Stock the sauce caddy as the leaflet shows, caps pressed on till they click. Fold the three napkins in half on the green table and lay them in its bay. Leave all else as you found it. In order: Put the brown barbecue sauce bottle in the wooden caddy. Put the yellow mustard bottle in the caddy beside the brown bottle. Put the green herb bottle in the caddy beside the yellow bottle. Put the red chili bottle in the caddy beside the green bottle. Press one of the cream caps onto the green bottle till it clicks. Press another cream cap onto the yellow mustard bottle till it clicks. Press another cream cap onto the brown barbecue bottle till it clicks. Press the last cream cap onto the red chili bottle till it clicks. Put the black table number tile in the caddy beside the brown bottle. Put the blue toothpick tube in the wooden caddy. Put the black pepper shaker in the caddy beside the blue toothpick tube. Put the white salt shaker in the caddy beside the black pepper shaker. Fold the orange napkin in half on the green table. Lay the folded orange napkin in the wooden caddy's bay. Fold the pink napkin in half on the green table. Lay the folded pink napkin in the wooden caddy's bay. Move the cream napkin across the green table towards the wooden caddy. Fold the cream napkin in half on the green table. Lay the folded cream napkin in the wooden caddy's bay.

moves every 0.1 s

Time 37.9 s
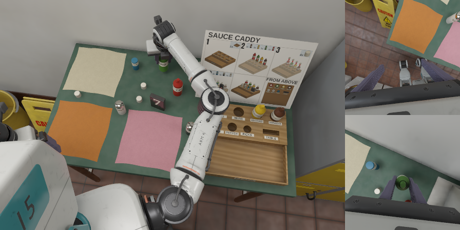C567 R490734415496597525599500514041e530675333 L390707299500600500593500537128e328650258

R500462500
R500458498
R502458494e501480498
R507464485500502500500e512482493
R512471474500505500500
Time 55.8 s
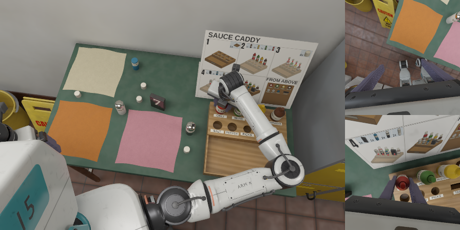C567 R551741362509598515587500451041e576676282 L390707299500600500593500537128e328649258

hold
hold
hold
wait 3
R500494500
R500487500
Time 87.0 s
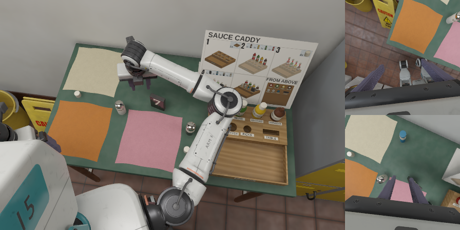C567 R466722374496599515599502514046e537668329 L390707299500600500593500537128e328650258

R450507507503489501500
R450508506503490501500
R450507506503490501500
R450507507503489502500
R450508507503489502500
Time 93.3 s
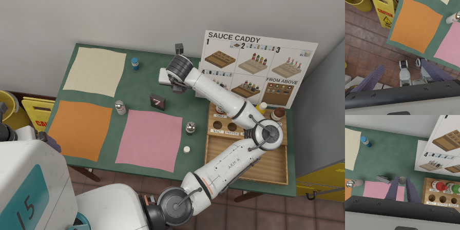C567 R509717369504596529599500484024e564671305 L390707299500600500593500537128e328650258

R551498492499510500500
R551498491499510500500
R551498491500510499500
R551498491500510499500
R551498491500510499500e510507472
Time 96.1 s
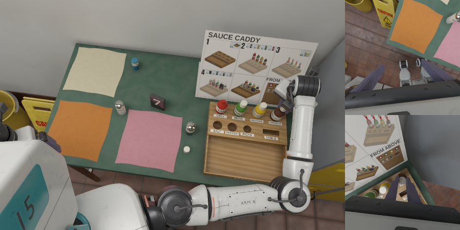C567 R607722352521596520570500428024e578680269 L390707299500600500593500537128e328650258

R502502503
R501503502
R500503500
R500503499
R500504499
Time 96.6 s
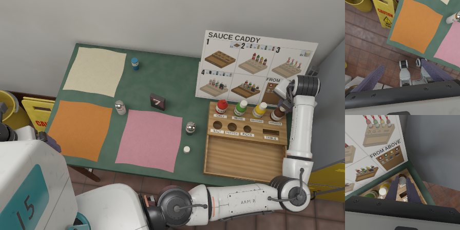C567 R608724353521596520570500428024e578680269 L390707299500600500593500537128e328650258

R500504500
R500503500
R500503500
R500503500
R500502500
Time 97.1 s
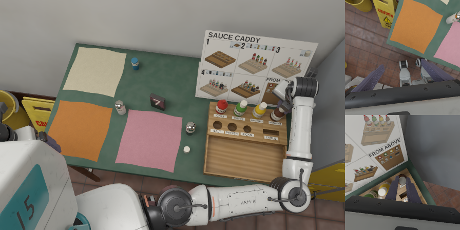C567 R608725353521596520570500428024e578680268 L390707299500600500593500537128e328650258

R500502500
hold
R500502500
hold
R500501500
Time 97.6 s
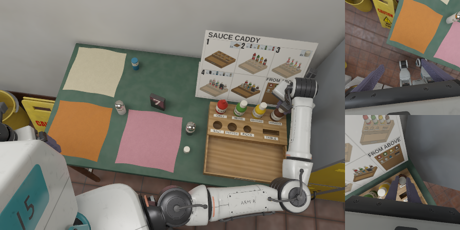C567 R608726353521596520570500428024e578680268 L390707299500600500593500537128e328650258

R500502500
hold
R500503500
hold
R500504500
R500505500
hold
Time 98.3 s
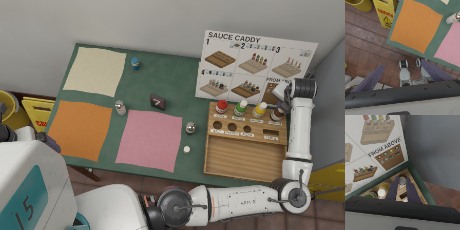C567 R607727353521595521570500428024e578680268 L390707299500600500593500537128e328650258

R501506500
R501507500
R500507500
R500507500
R500508500
hold
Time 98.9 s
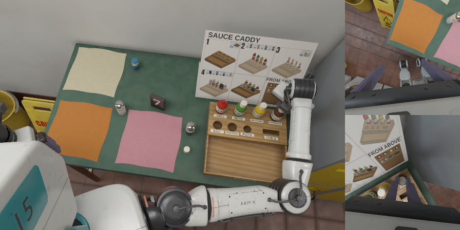C567 R607727353522595521570500428024e578680268 L390707299500600500593500537128e328650258

hold
R501505500
R501502500
R500499500
R500496500
hold
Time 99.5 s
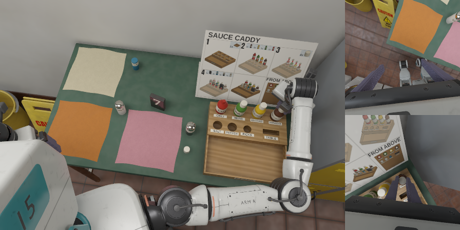C567 R608726353521596520570500428024e578679268 L390707299500600500593500537128e328650258

R500497500
hold
hold
R500501500
R500503500500500500522
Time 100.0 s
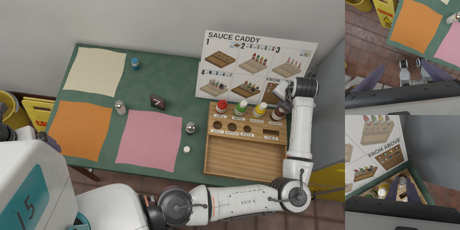C567 R608726353521596520570500428024e578679268 L390707299500600500593500537128e328650258

hold
hold
hold
hold
hold
R500494500
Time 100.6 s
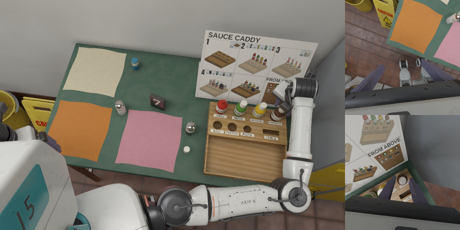C567 R608726353521596520570500428046e578679268 L390707299500600500593500537128e328650258

R499487500
R498479500e499502506
R494475498
R479482493499497501500
R464492488497494502500
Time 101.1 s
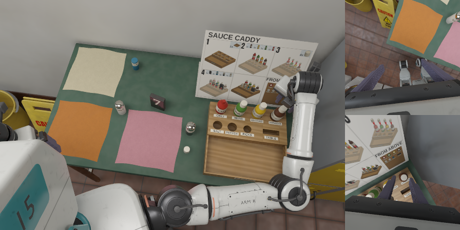C567 R603716352520596520571500430046e578679269 L390707299500600500593500537128e328650258

R455500485496493502500
R451504483495492503500
R449506482495492503500e501492487
R449506483496492503500e501485487 Le501499500
R448506483496492504500e501488491
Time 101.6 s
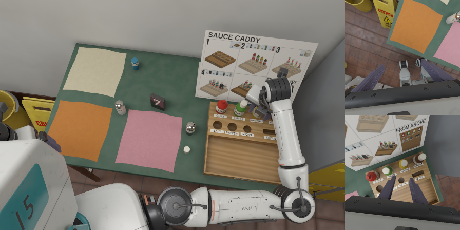C567 R577718343514598516581498441046e579676262 L390707299500600500593500537128e328650258

R448507482495492504500
R449506482495491504500e499493500
R449506482495491504500e499491503
R448506482495492503500
R447506483496492503500
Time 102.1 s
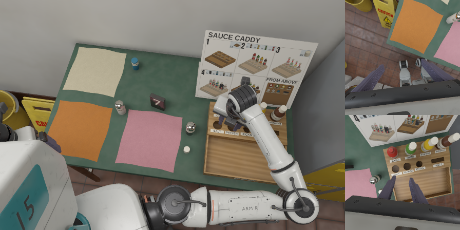C567 R548721333508599509589497455046e579673263 L390707299500600500593500537128e328650258

R448506483496492504500
R449507482495492504500
R450509483495492504500
R454513485496493503500
R465522487497494503500
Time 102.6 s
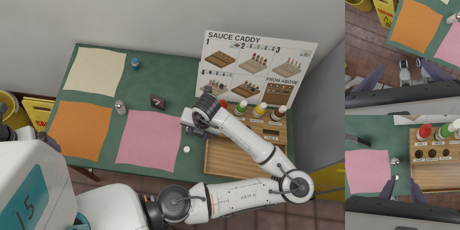C567 R521725323502600503595499468046e577672275 L390707299500600500593500537128e328650258

R476530490497496502500
R487534495e500503505
R495534498500499501500 Le500499499
R499533499e502500497
R500532498
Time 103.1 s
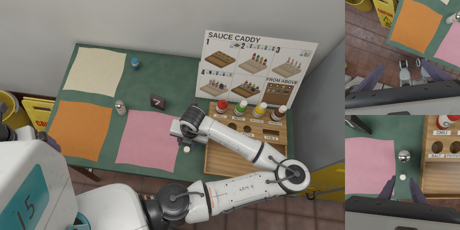C567 R515743320501600500596499472046e577672278 L390707299500600500593500537128e328649258

R500530499500500501500
R500526499
R500519499
R500513500
R500506500
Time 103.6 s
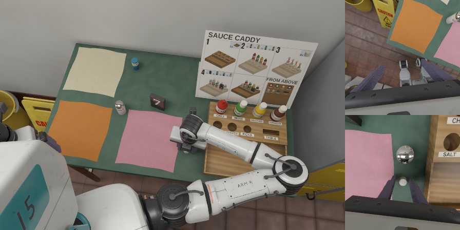C567 R515756320500600500596500472046e576672280 L390707299500600500593500537128e328650258

hold
hold
R500501500
R500501500500500500493
hold
hold
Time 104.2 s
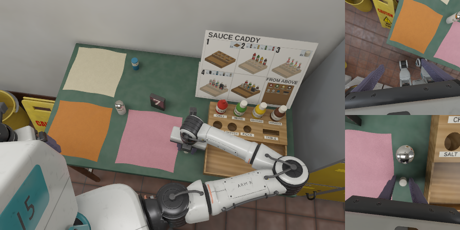C567 R514756320499600501596501472039e576672279 L390707299500600500593500537128e328650258

hold
R501501500500500499493
hold
R501500500500500500493
hold
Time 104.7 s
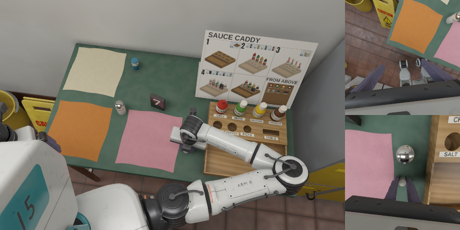C567 R515757320500600501596501472025e576672279 L390707299500600500593500537128e328650258

R500500500500500500493
hold
hold
R500500500
R500500500500500500493
R500500500500500500504
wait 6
R500494500
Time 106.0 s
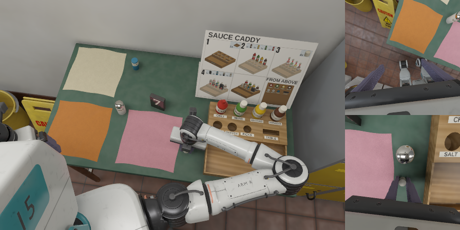C567 R515756320500600501596500472024e576672279 L390707299500600500593500537128e328650258

R500487501
R500479501
R500473501
R500466501
R500460501
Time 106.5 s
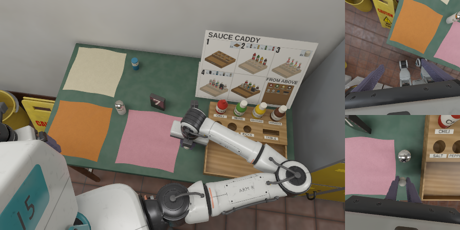C567 R515741320500600501596501472024e577672277 L390707299500600500593500537128e328650258

R501458503
R504458506499501499500
R512463515499503499500
R520471523499505500500
R527481530500506500500e500504506
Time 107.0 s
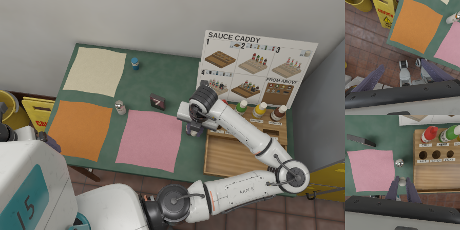C567 R521721328500600500594500467024e576672280 L390707299500600500593500537128e328650258

R532490535501507500500
R533495537500507499500
R534496537500507499500
R534495537501507499500
R534496536501508499500
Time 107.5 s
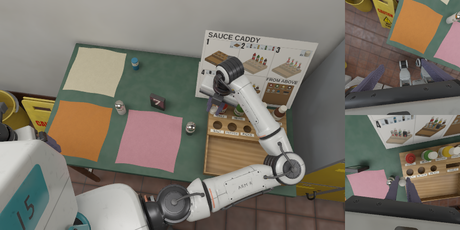C567 R540718349499600499589501455024e575673285 L390707299500600500593500537128e328649258

R531497534501507499500
R528499531501506498500
R521506522501505498500
R513514514
R506516507501501499500
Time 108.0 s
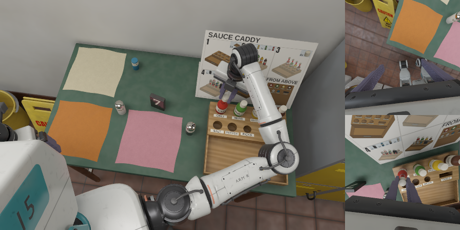C567 R551721361500600500585500447024e572673292 L390707299500600500593500537128e328649258

R502512502
R500506500
hold
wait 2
R500501500
hold
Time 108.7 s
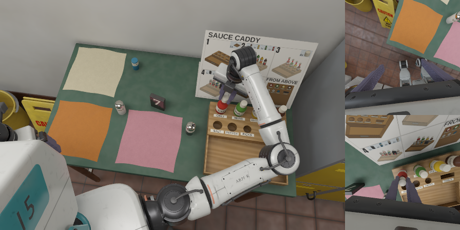C567 R551723361500600500585500447024e572674291 L390707299500600500593500537128e328649258

R500502500
R500503500
R500503500
R500503500
R500504500
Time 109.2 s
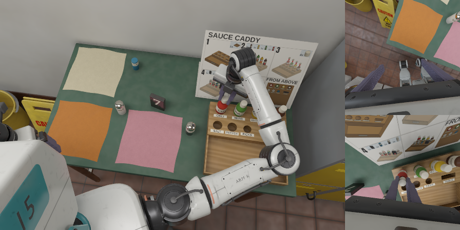C567 R551725361500600500585500447024e573674291 L390707299500600500593500537128e328649258

R500504500
R500503500
R500503500
hold
R500502500
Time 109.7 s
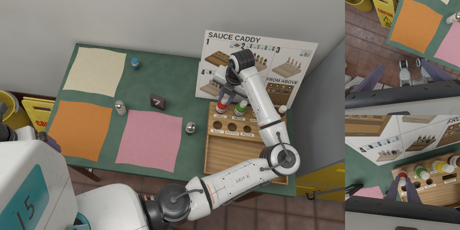C567 R551727361500600500585500447024e573674290 L390707299500600500593500537128e328649258

R500502500
R500502500
hold
R500501500
R500502500
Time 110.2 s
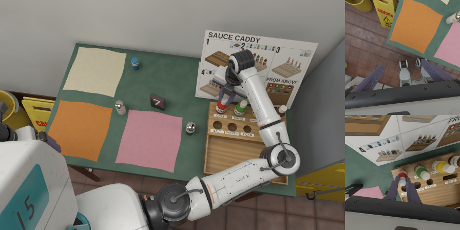C567 R551727361500600500585500447024e573674290 L390707299500600500593500537128e328649258

R500502500
R500502500
hold
R500503500
hold
R500504500
R500505500
hold
R500506500
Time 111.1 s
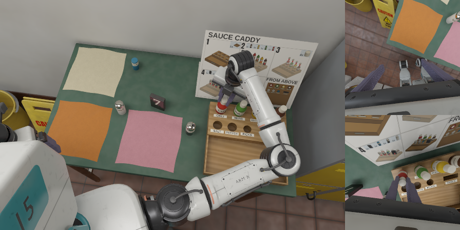C567 R551728361500600501585500447024e573674290 L390707299500600500593500537128e328649258

R500507500
R501507500
hold
R500508500
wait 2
R500505500
R501502500
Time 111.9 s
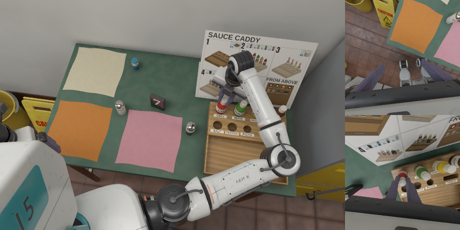C567 R551728361500600501585500447024e573674290 L390707299500600500593500537128e328649258

R500499500
R500496500
hold
hold
hold
R500501500
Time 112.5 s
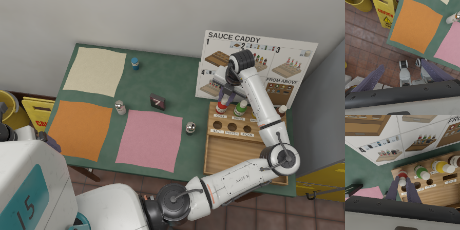C567 R551727361500600500585500447024e573674290 L390707299500600500593500537128e328649258

R500502500500500500522
hold
hold
hold
hold
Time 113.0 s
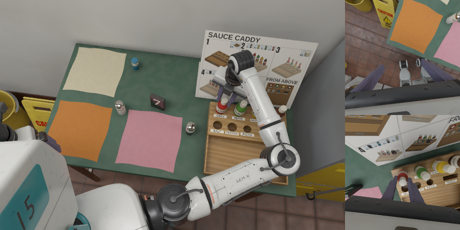C567 R551728361500600500585500447045e573674290 L390707299500600500593500537128e328649258

hold
hold
hold
R500494500
R500487500
R499480500500501500500
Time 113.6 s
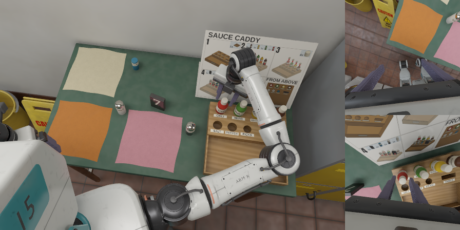C567 R551724361500600500585500447046e573673291 L390707299500600500593500537128e328649258

R496476501500502500500
R487482502500507500500
R479492502500513500500
R474499503500516500500
R471502503500517500500
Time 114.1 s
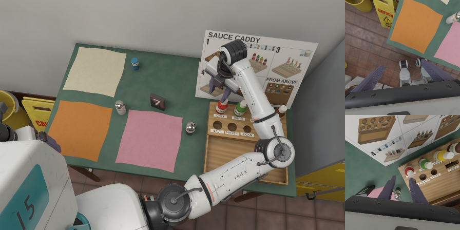C567 R541718362501600501572500430046e570674296 L390707299500600500593500537128e328649258

R471503503500518501500
R471503504500518501497
R471503504500518500500
R471502503500518500500e491498515 Le500500500
R471502503500517501500
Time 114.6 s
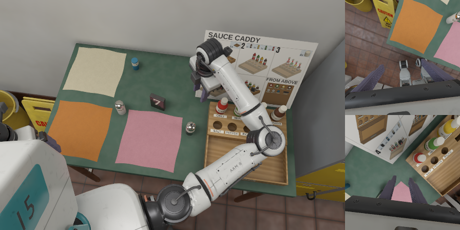C567 R525719364501600501543500410043e565674304 L390707299500600500593500537128e328649258

R471502503500517501500
R471504503500518501500
R471503504500518500500
R471503504500518500500
R471503504500518501500
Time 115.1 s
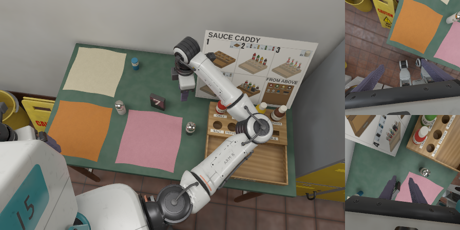C567 R508721366501600500510500401043e559675313 L390707299500600500593500537128e328649258

R471503503500517501500
R471502503500517500497
R471503504500518500497
R471503504500518501500
R472506503500517501500
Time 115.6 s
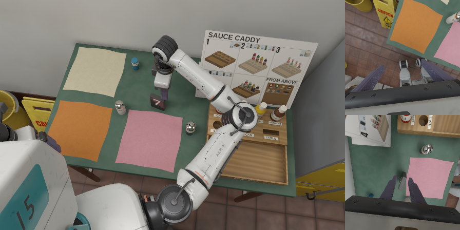C567 R492722368500600500476500403040e549676322 L390707299500600500593500537128e328649258

R474510503500516500500
R481520502500512500500
R490530501501506500500
R496531501501502501500
R499526501e504504497
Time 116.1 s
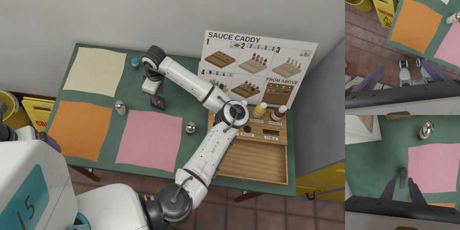C567 R485736369500600500461500408040e545680325 L390707299500600500593500537128e328649258

R500519500e504502497
R500512500500500500500
R500506500
R500502500
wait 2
R500500499
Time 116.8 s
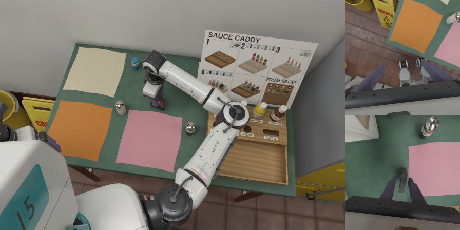C567 R485740369500600500461500408040e545681324 L390707299500600500593500537128e328649258

R499500499500500500496
hold
hold
hold
R500500500500500500496
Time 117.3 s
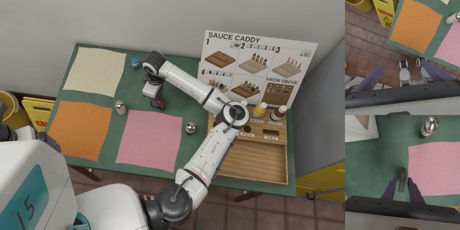C567 R485740368500600500461500408036e545681324 L390707299500600500593500537128e328649258

hold
R500500500500500500496
hold
R500500500500500500496
hold
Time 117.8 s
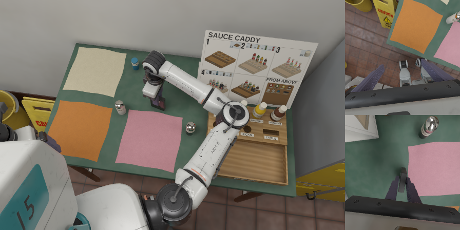C567 R485740368500600500461500408024e545681324 L390707299500600500593500537128e328649258

R500500500500500500496
hold
R500500500500500500496
hold
R500500500500500500496
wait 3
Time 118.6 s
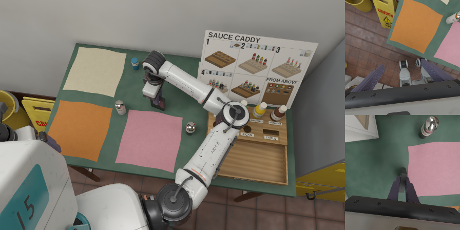C567 R485740368500600500461500408017e545681324 L390707299500600500593500537128e328649258

R500494500
R500487500
R500479499
R500473499
R502467499
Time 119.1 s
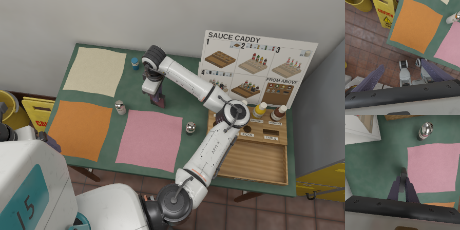C567 R485732368500600500461500408017e545679325 L390707299500600500593500537128e328649258

R505463497500499500500
R513465490500498500500
R523471483500496500500
R532483478500494500500
R537494474499493500500
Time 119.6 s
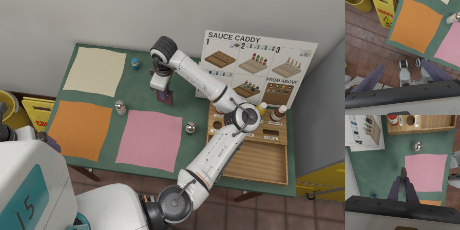C567 R495715361499600501467501406017e552674319 L390707299500600500593500537128e328649258

R539499472499493499500
R540500472499494499500
R540500472499494500500
R540500473499493500500
R541500476499494500500
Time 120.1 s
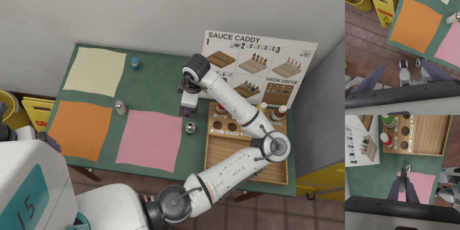C567 R517715346499600501480501402017e569673298 L390707299500600500593500537128e328649258

R542500479499495500500
R544500484499496499500
R546500488e512501464
R547501492500499499500e508502468
R547501495e505497471
